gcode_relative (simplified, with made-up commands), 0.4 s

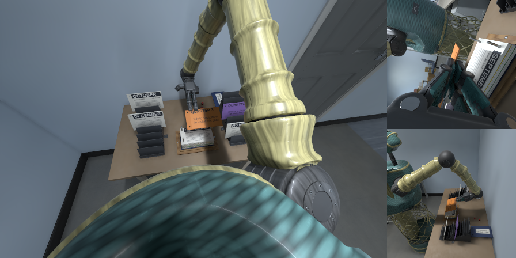R 568 -297 949, -88 34 -32, 30 -11 -95, 2. Base. Head -30 54. Camera 114 -37 1477, 51 -29 -81, -50 -87 0

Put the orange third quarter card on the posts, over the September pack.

G91 G1 X-4.8 Y34.5 Z-53.2 A4.0 B10.9 C0.4 S0.0
